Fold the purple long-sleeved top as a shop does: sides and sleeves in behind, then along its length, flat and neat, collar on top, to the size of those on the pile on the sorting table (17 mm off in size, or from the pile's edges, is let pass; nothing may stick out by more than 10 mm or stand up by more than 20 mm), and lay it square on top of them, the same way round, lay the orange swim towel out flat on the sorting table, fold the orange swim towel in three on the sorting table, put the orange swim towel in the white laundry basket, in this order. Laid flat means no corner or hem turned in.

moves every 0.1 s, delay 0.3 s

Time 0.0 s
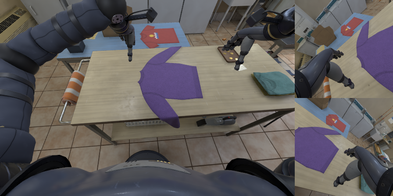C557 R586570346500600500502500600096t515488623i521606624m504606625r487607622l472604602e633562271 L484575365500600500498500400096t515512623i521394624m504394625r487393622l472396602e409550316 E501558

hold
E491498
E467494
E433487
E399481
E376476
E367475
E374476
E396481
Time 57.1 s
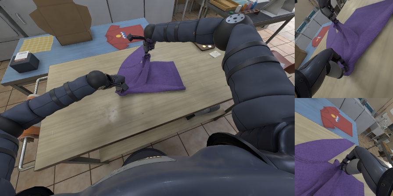C558 R501615409500600501492499600000t513537625i517551625m506545563r490543556l478542551e565543336 L466627346500600500470500404000t516461623i517447624m507455562r490457556l478458551e391582277 E485558

R510484484
R510486482
R511490481e517488495
R512495480499501500500
R513499480499502500500
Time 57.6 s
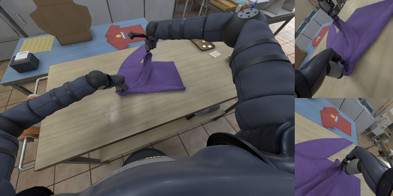C558 R504610404500600500492500600000t513537625i517551625m506545563r490543556l478542551e571539335 L466627346500600500470500404000t516461623i517447624m507455562r490457556l478458551e391582277 E485558

R514502479500503500500
R514503479500503500500
R514504479500503500500
R513505479499503500500e514497494
R513507480499504500500
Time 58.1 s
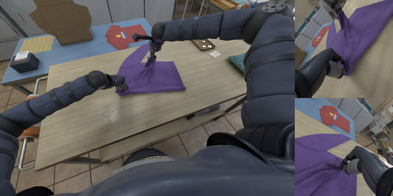C558 R510608393500600500494500600000t513537625i517551625m506545563r490543556l478542551e581536332 L466627346500600500470500404000t516461623i517447624m507455562r490457556l478458551e391582277 E485558

R511510481500505500500
R510514482500505500500
R509517483499505500500
R509519484499505499500
R508519485500505499500
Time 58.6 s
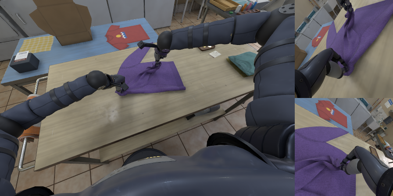C558 R517611382499600500502500600000t513537625i517551625m506545563r490543556l478542551e589536329 L466627346500600500470500404000t516461623i517447624m507455562r490457556l478458551e391582277 E485558

R508520486500505500500
R507520488500505500500e499507501
R505517491500505500500
R503511494500503500500
R501506496
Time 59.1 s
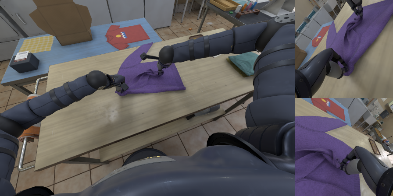C558 R522621374500600500511500599000t513537625i517551625m506545563r490543556l478542551e591541328 L466627346500600500470500404000t516461623i517447624m507455562r490457556l478458551e391582277 E485558

R501502499
hold
R500500500
R500500500500501500500i508463477
R502499499500504500500
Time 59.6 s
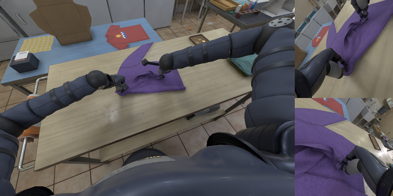C558 R523626371500600500515500599000t513537625i517551625m506545563r490543556l478542551e591543329 L466627346500600500470500404000t516461623i517447624m507455562r490457556l478458551e391582277 E485558

R504498499500507500500
R506497499500510500500
R508497499500513499500
R510497499500514499500
R510498500500514500500
R511500500500514500500
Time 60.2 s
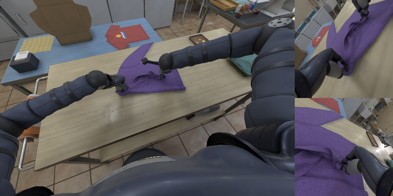C558 R525625371500600500525500597000t513537625i517551625m506545563r490543556l478542551e590543329 L466627346500600500470500404000t516461623i517447624m507455562r490457556l478458551e391582277 E485558

R512501500500513500500e497499501
R512502500500512500500
R512502501500512499500t508541478
R511503500499510499500
R508502500500506500500
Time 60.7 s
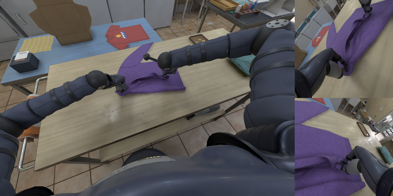C558 R530625370500600500546500589000t512537625i517550625m506545563r490543556l478542551e590543329 L466627346500600500470500404000t516461623i517447624m507455562r490457556l478458551e391582277 E485558

R504501500500503500500
R501501500
hold
R500500500
hold
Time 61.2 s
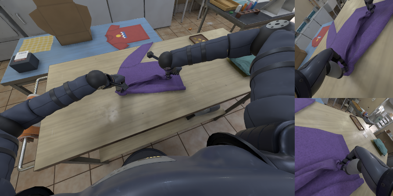C558 R535626371500600500561500579000t512538625i517550625m506545563r490543556l478542551e590544329 L466626346500600500470500404000t516461623i517447624m507455562r490457556l478458551e391582277 E485558

hold
R502500498500502500500
R504500497500504500500
R507500496500506500500
R509500495500507500500
R510501494500508500500
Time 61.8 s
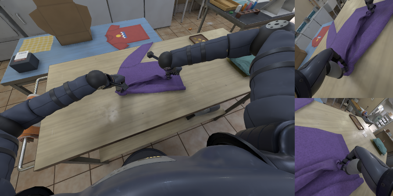C558 R536626370500600500562500578000t512538625i517550625m506545563r490543556l478542551e590544329 L466626346500600500470500404000t516461623i517447624m507455562r490457556l478458551e391582277 E485558

R509501495500507500500
R507500496500506500500
R505500497500504500500
R503500498500502500500
hold
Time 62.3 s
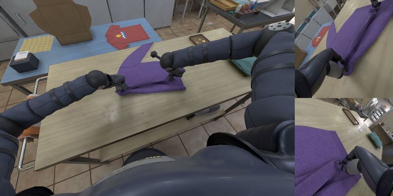C558 R540626368500600500571500570000t512538625i517550625m506545563r490543556l478542551e592545328 L466626346500600500470500404000t516461623i517447624m507455562r490457556l478458551e391582278 E485558

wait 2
R500501501 L500502500
R500503501 L500503500500501500500
hold
R500501500501500500500 L500501500
hold
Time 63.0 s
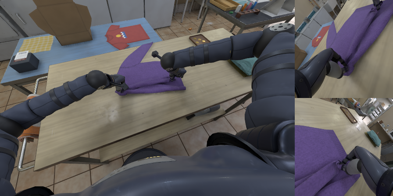C558 R541626367500600500573500568000t512538625i517550625m506545563r490543556l478542551e593545328 L466627346500600500470500404000t516461623i517447624m507455562r490457556l478458551e391582277 E485558

hold
hold
R501500500 Lt504468484
R502500501t507531485i505474485m500500502r500500502l500499501 Lt503477489i504522488m500500502r500501502l500501501
R503500502t505507496i501498497m500499507r500499503l501498503 Lt501497498i501502498m500501504r500501504l501501503
R504500503t503488499i498518500m500500508r500498508l501498507 L500500500500499500500t499513501i498486501m500503508r500503507l501503506
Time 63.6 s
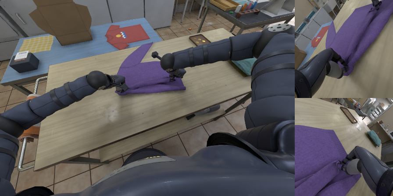C558 R541627367500600501573500568000t512538625i517550625m506545563r490543556l478542551e593546328 L466627346500600500470500405000t516461623i517447624m507455562r490457556l478458551e391582277 E485558

R504500503t504484500i498521500m500500506r500499505l500499505 Lt499516502i498482502m500501509r500501505l501502505
R504500503t503483500i497522500m500500505 Lt499517502i497481502l500501503
R504500502t501492500i498515499m500499504r500500502l500500502 Lt500508501i499491501r500500502l500500502
R504500502499500500500t500499500i500503500m500500502 L500499500i499496500m500500502r500500502
R502500502i500497501m500500501r500500502 Li500501500r500500502l500500502
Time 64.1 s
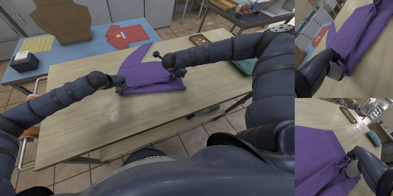C558 R543627369500600501573500568014t515526624i516567625m506544571r490541563l478540557e594546327 L466627346500600500470500404012t515472624i516433625m507457572r490459562l479461556e391583277 E485558

R501499502r500500502l501500501e500497500 Lt500499500i500502500r500500502
Ri500497500e498496501 Li500503500l501500502
Ri500498500 Lt500496499i500504499l501500501
Lt501491498i501508498m500500498r500500498l501500499
Lt501491498m500500497r500500497l501500497
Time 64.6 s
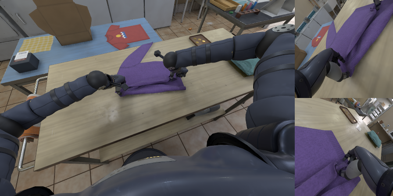C558 R544627370500600500573500568021t516522624i515573626m506544574r490541565l479539559e594546327 L466627346500600500470500404019t515477624i515429626m507457574r490459565l478461559e391583277 E485558

Lt501495499m500500497
L500500500t500499500i500500501m500500497r500500497l500500497
Lt500502501i500498501m500500497r500500497
L500499500t499503501i499497501r500499498l500499499
R501493499 L500492500500501500500t499502501i499499500r500499500
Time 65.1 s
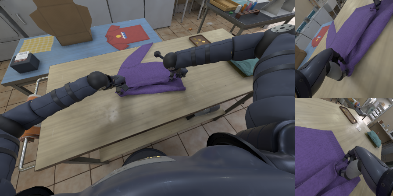C558 R544628370500600500573500568020t516522624i515571626m506544574r490541566l479539559e594546327 L466628346500600500470500404007t516468623i516436624m507457571r490459563l479461557e391583277 E485558

R501486499 L500483500500503500500m499500501r500500501l500500501
R501483498501501500500 L499475501500505500500m499500502r500501502
R501483497501502500500 L499470502500506500500t500505501i500496501m500500505r500501505l500501504
R503486494500505500500 L497468504500506500500
R503493495 L497480503500504500500m500500502r500500502l500500502
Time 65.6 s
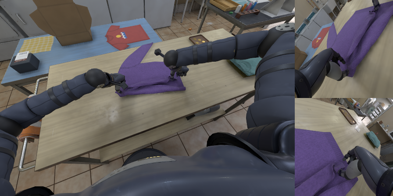C558 R545625369500600500573500568020t516522624i515571626m506544574r490541566l479539559e595544326 L466625346500600500469500405010t515471624i515434625m507457569r490459561l479460555e391581278 E485558

L498493501t500502500m500499502r500500501l500500501
hold
R500500500t499501500i500498500
R502499494500503500500t500503499i501496499 L497494502500499500500
R505499486500506500500t500501500i500499500 L493485504500497500500
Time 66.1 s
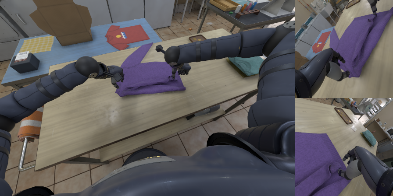C558 R546620367500600500577500564020t516522624i515571626m506544574r490541566l479539559e597543325 L465613347500600500461500408017t515476625i515430626m507457574r490460566l478461559e389576279 E485558

R508499480500510500500t500504499i500496499 L488474507500494500500
R509499475500514500500t501509498i501491498m500500497r500500498l500500498 L484466509500492500500
R508500476500517500500t500499500i499500500m500500499r500499500l500499500 L482462511500492500500
R506500481499517500500m500500501l500500501 L482461511500492500500
R504501487499516500500e497500502 L482462512500492500500
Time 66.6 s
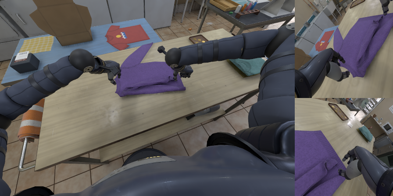C558 R548619361500600501583500555015t515526624i515568625m506544574r490541566l479539559e598543324 L461606349500600500467500406018t515476625i515430626m507456575r490460566l478461560e388573280 E485558

R503504490500516500500t500498501r500500501 L482462511500492500500
R502507492500516500500i500501500 L482461511500492500500
R501509495499515500500 L483461511500492500500e501475506
R501513498499511500500 L486468509500493501500
R500518499 L489477507500495501500
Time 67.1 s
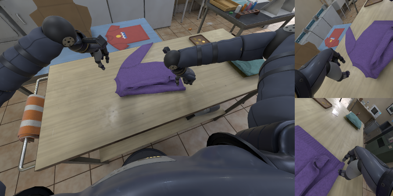C558 R551620353500600501596500528017t515524624i515569625m506544574r490540566l479539560e598545325 L451585355501600500481501402018t515476625i515430626m507456575r490460566l478461560e387563282 E485558

R500515499 L493487504500497500500
hold
hold
hold
L500500500
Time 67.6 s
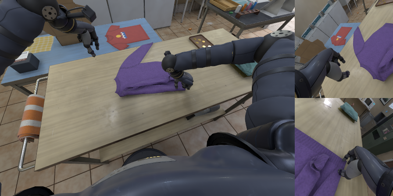C558 R551627352500600500599500515017t515524625i515569625m506544574r490540566l479539560e596549326 L446572359500600500491500400018t515476625i515430626m507456575r490460566l478461560e387554284 E485558

R500501500
R500502500
R500502500
R500502500
R500501500
hold
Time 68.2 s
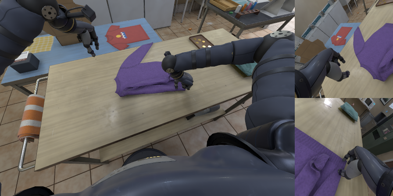C558 R551627352500600500599500515017t515524625i515569625m506544574r490540566l479539560e596549326 L445572359500600500491500400018t515476625i515430626m507456575r490460566l478461560e387554284 E485558

hold
R500501500
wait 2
Rt500502500i500499500
Rt500506500i500496500
R500501500
Rt500505500i500496500
Rt500505500i500496500
R500502500t500505500i500496500
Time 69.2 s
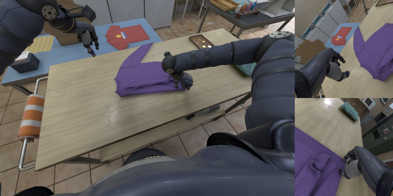C558 R551628352500600500599501515013t515527625i515567625m506544574r490540566l479539560e596549326 L446572359500600500491500400018t515476625i515430626m507456575r490460566l478461560e387554284 E485558

Rt500506499i501495500
R501501500t500506499i501495500
Rt500506499i501495500
Rt500505500i500495500
Rt500504500i500495500
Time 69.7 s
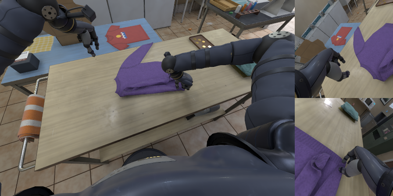C558 R551628352499600500599501515005t515532625i516562626m506544574r490540566l479539560e595550326 L446572359500600500491500400018t515476625i515430626m507456575r490460566l478461560e387554284 E485558

Rt500505500i501494500
R500502499t500506500i501493500
Rt500506500i501493499
R500501500t500507499i501492498
hold
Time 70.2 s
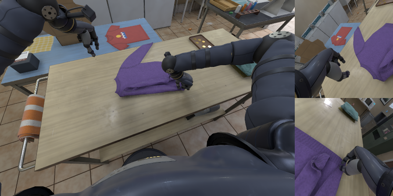C558 R551628352500600500599500515000t515537625i516556626m506544574r490540566l479539560e596550326 L446572359500600500491500400018t515476625i515430626m507456575r490460566l478461560e387554284 E485558

Rt501520492i503479492m500500498r500501498l500500498
Rt504533484i507467483m500500497r500500497
R500502499t505540478i508460476m500500497r500500497l501500497
Rt505540478m500500497r500500497
Rm500500497r500500497l501501497
Rm500500497r500500497
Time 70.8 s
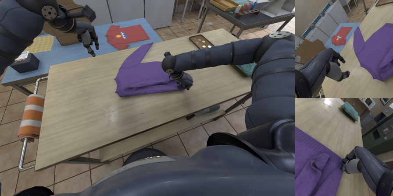C558 R551628352499600500599501515000t515539625i518552626m506544573r490540565l479539558e596550326 L446572359500600500491500400018t515476625i515430626m507456575r490460566l478461560e387554284 E485558

R501502500m500500497r500500497l500500498
Rm500500497r500500497l500500498
Rm500500497l500500498
Rm500500497r500501498l500501498
Rm500500497l500501498
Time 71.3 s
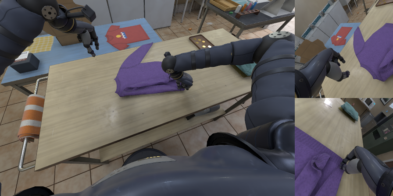C558 R551628352499600500599501515000t514539625i517552626m506544567r490540560l479540554e596550326 L446572359500600500491500400018t515476625i515430626m507456575r490460566l478461560e387554284 E485558

Rm500501498r499501499
R500502499r499501499l500501499
hold
Rr500501499
Rr500501499
Rr500502499
R500500500
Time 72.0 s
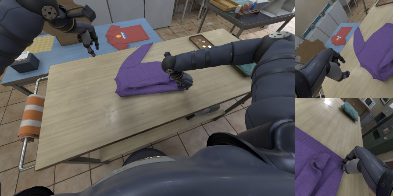C558 R551628352499600500599501515000t514539625i517552626m506545563r490541557l478542551e596550326 L446572359500600500491500400018t515476625i515430626m507456575r490460566l478461560e387554284 E485558

R500498500
R500496501500499499500
R499493502500498499500
R498490504500498499500
R498492507500497500500
R497496511501496500500
R497499512501496500500
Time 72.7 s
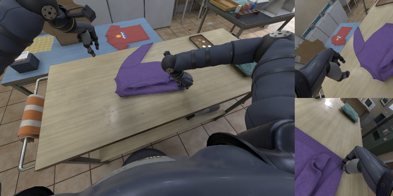C558 R551627352500600500599500516000t514539625i517552626m506545563r490543556l478542551e595549326 L446572359500600500491500400018t515476625i515430626m507456575r490460566l478461560e387554284 E485558

R497499513500497500500
R497502513500497500500
R497505511
R499507508500499500500
R499506506500499500500
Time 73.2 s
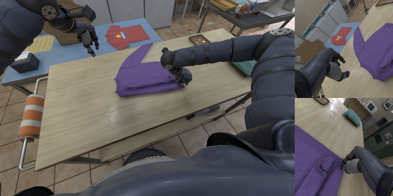C558 R550624357501600500597499522000t514539625i517552626m506545563r490543556l478542551e594548327 L446572359500600500491500400018t515476625i515430626m507456575r490460566l478461560e387554284 E485558

R499503504
R500501501
R500500500t511528485i505479484
Rt510524488i504483487
hold
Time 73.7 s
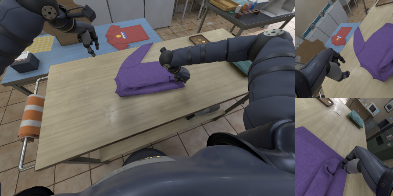C558 R548627362501600500597499525000t509552620i519536619m506545563r490543556l478542551e592549328 L446572359500600500491500400018t515476625i515430626m507456575r490460566l478461560e387554284 E485558

Rm500499500
Rt511525486
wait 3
R500501500t511523487i503484488
R500502501500499501500t509508496i500499498m500498503r500498502l500500501
Rt506483504i496524507m500497508r500499504l501498506
Rt505475505i496532507m500497510r500498509l501498507
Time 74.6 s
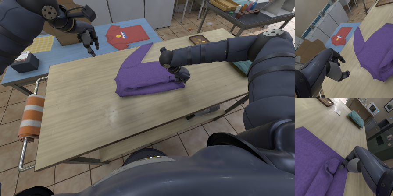C558 R548627362501600500597499525000t508555619i520533618m506546563r490543556l478542551e592549328 L446572359500600500491500400018t515476625i515430626m507456575r490460566l478461560e387554284 E485558

Rt504470505i496529507m500499508r500498507l501498506
Ri496527505m500500505r500499505l500499504
Rt504488501m500500502
Ri499506500r500500501
Ri500502500
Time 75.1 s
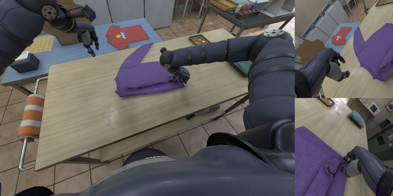C558 R548628362500600500597500526008t512530624i516563625m506544573r490540564l479539558e592549328 L446572359500600500491500400018t515476625i515430626m507456575r490460566l478461560e387554284 E485558

hold
hold
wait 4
R500486499500499500500
R500473499500497500500e505484497
R499469501500493500500
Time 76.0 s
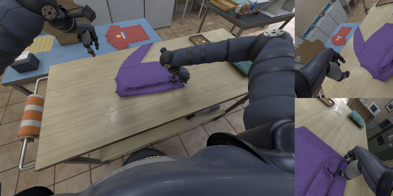C558 R548628362500600500597500526019t515523624i515571625m506543574r490540566l479539560e592549328 L446572359500600500491500400018t515476625i515430626m507456575r490460566l478461560e387554284 E485558

R498472503500488499500
R493475508500484500500
R487479514500482500500
R482482520500482500500
R478484525500482500500
